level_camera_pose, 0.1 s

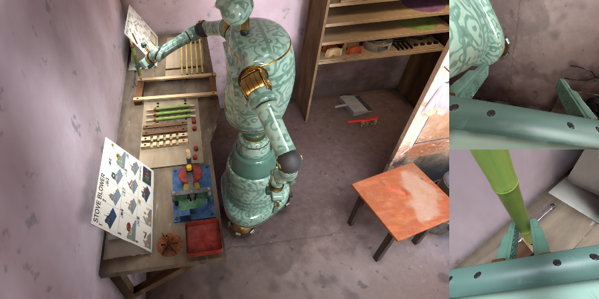R -570 1085 1726, -74 57 37, 45 0 89, 21. L 180 1384 927, -7 100 3, 7 4 -100, 110. Base. Camera 2020, -3 73 68, 100 4 0
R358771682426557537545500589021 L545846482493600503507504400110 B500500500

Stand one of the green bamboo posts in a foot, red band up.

R358773682426556537545500589000
